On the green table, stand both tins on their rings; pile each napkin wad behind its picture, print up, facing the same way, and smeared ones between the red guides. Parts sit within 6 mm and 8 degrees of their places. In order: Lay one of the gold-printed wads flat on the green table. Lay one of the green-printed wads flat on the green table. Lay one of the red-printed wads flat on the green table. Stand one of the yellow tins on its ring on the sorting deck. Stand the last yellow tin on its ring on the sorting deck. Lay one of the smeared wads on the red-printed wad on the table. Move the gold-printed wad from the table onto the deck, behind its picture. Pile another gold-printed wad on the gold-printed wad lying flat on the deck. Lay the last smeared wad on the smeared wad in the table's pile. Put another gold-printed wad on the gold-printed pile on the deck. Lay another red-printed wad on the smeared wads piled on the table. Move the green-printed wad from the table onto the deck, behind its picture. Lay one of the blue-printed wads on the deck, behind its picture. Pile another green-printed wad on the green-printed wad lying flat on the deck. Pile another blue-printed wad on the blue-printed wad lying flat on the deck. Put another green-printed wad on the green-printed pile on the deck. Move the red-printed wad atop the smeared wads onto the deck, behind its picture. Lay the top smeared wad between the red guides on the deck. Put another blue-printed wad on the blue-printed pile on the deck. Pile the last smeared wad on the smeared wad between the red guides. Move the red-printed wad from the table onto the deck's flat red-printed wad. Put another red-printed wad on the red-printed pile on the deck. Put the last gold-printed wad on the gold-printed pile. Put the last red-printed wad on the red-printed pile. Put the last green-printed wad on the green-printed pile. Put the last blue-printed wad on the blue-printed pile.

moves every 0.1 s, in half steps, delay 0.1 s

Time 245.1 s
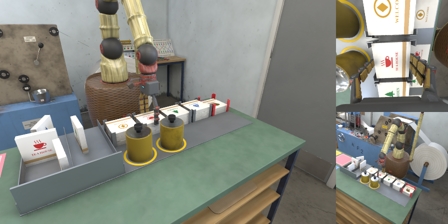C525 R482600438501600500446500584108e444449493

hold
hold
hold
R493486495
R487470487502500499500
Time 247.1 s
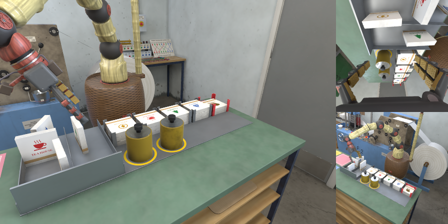C525 R433566374539587531439499579132e411467451

R451542437507498487500
R461544452507500489500
R477530472
R490514490499500496500
R498500501499500498500
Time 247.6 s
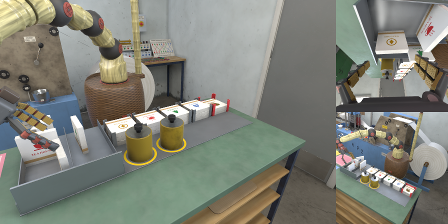C525 R420576358547580538438500578132e402493434

hold
hold
hold
Re500526497
hold
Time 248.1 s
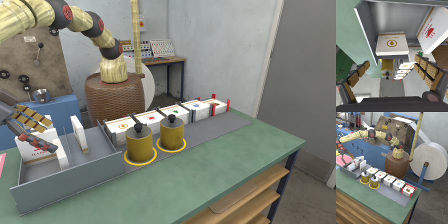C525 R420576358548580537438500578132e402494433

hold
R503500507
R504506512
R503520510498500501500
R502532506
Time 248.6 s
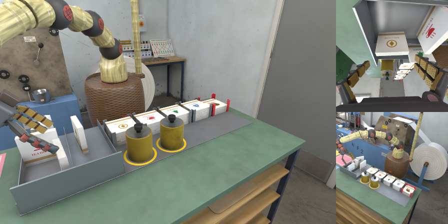C525 R420577358548580537438501578132e402494434

R501542504
R500542503500502500460
R500526503500502500460
R501510504500500500460
R501500504
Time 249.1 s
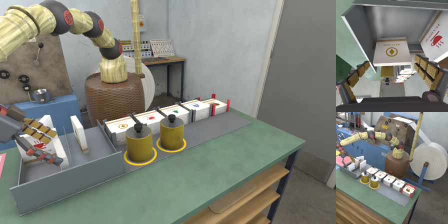C525 R421588359548580537438500579132e402498432

R501496504498500501460
R500496503498500501460
R500496503500500500460
R501498504500500500490
R501498504499500498490
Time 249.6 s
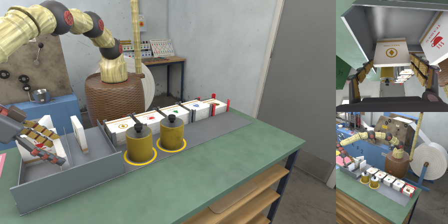C525 R421588359547580537438501578111e402499432

R501498504499500498490
R501498504500500500490
R503500503500500500490
R501498504500500500490
R501498504500500500490
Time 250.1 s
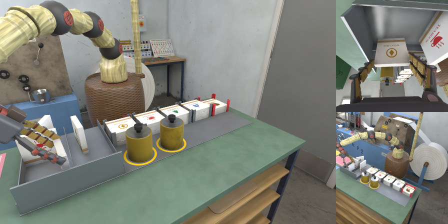C525 R421588359547580537438501578106e402499432

R501492504
R501482504500500500490
R501452504498500501490
R501420504498500501490
R501384504
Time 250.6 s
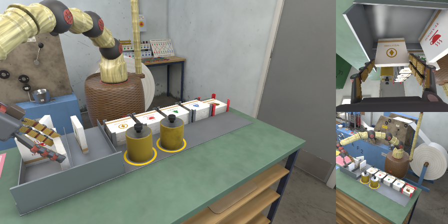C525 R421584359547580537438501578103e402496433

R504370505500500500500
R514388504498500504500
R529424504493500511500
R563470505485500525500
R596500507475500539500
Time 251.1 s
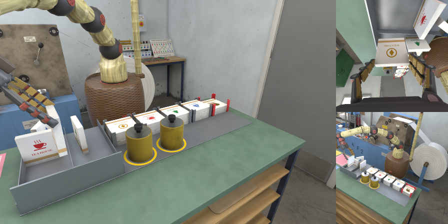C525 R423557359544583534438500579103e405482439

R615518512468502549500
R620522511465502552500
R618526510463502550500
R616528506463502550500
R617526505463504550500
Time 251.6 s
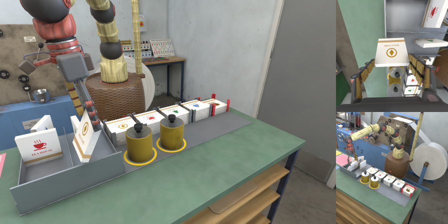C525 R450561361510599511440497580103e431464455

R620526505462504549500
R622528507462502549500
R621532510462500549500
R618546510462502549500
R613564509464502547500
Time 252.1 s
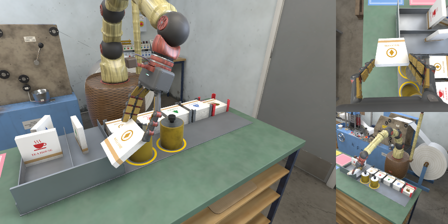C525 R485570362461589477444497583103e460470462

R589592505471500537500
R558612502479500525500
R524606501487500513500
R505584503494498505500
R497550503
